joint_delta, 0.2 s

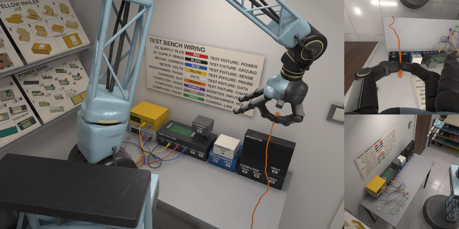R joints 43 10 -20 114 18 55 -141, 371 -462 519, 21 3 -98, 37 92 11, 0, tips 0 -14 158, 30 118 163, 0 6 160, -30 125 157. Torso joints 677. Base. Camera -403 -237 975, 85 12 -52, 15 -99 2

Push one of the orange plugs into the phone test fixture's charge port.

R480509511485498500533500t500505497i500505495m500490494r500502499
